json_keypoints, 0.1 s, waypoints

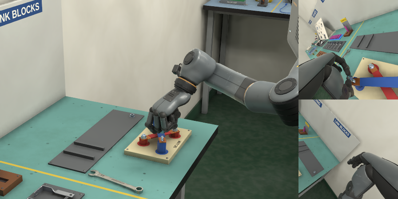R 495 -156 453, 0 0 -100, 100 0 0, 96, tips 17 -13 122, 29 106 124, 6 107 125, -18 107 121. L 509 230 78, 0 0 -100, -75 -66 0, 4, tips 17 -31 108, 25 -58 109, 6 -45 64, -14 -42 56. Camera 445 1500 719, 8 -92 -39, -100 -9 2
{"right": {"points": [494.6, -155.5, 573.2, 436.5, -155.5, 453.2, 552.5, -155.5, 453.1], "thumb": [16.8, -12.7, 121.9], "index": [29.1, 105.9, 123.5], "middle": [5.6, 107.0, 124.6], "ring": [-18.0, 106.8, 121.1]}, "left": {"points": [509.5, 229.9, 198.4, 500.3, 221.8, 78.4, 518.1, 237.4, 78.3], "thumb": [17.2, -31.0, 107.5], "index": [24.9, -57.5, 109.3], "middle": [5.6, -44.9, 63.7], "ring": [-13.5, -42.2, 56.2]}}

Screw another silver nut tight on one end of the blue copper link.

{"right": {"points": [494.6, -155.1, 573.0, 436.5, -155.2, 453.1, 552.5, -155.1, 453.0]}, "left": {"points": [508.5, 229.1, 196.2, 501.9, 223.3, 76.1, 516.8, 236.6, 76.3], "thumb": [17.9, -37.3, 104.6], "index": [23.9, -50.8, 105.7], "middle": [5.6, -44.4, 64.4], "ring": [-13.3, -41.8, 57.0]}}
